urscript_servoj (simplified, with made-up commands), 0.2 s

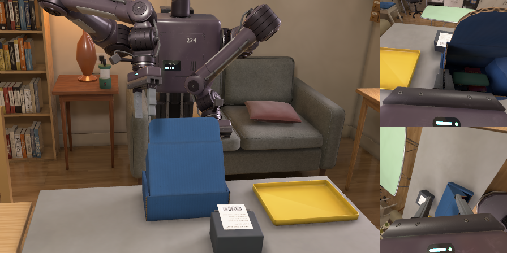R joints 133 38 -113 115 -72 6 45, 520 -139 1084, 45 2 -89, -77 -50 -40, 60. L joints 116 2 -132 128 -77 -47 44, 466 89 920, 81 4 -58, 5 -100 -1, 2. Torso joints 697. Base. Camera 1603 -160 1493, -92 13 -38, 12 99 4
right: servoj([2.3277, 0.6675, -1.9743, 2.0054, -1.2577, 0.1109, 0.7914])
right: rq_move(116)
left: servoj([2.0161, 0.0363, -2.3124, 2.2370, -1.3525, -0.8280, 0.7701])
left: rq_move(250)
set_torso([0.697])
set_base([0.000, 0.000, 0.0000])

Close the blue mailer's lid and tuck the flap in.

right: servoj([2.3355, 0.5220, -1.9720, 1.9476, -1.2310, 0.1615, 1.1149])
left: servoj([2.0156, 0.0361, -2.3144, 2.2387, -1.3537, -0.8346, 0.7785])
left: rq_move(254)
set_base([0.000, 0.000, 0.0003])
